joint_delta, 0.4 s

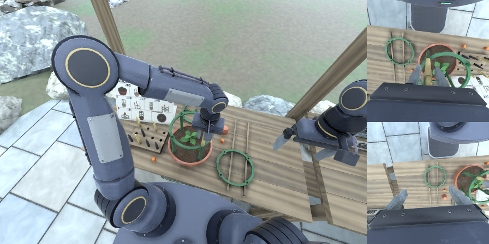R joints -35 -8 -24 110 -23 82 15, 321 -260 483, 0 0 -100, 0 100 0, 110. L joints -19 30 21 109 -30 60 58, 365 20 360, 0 0 -100, -1 100 0, 36. Torso joints 576. Base. Camera 42 19 900, 56 16 -81, 28 -96 0

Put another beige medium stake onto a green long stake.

L491449520444544599467500 B500500500
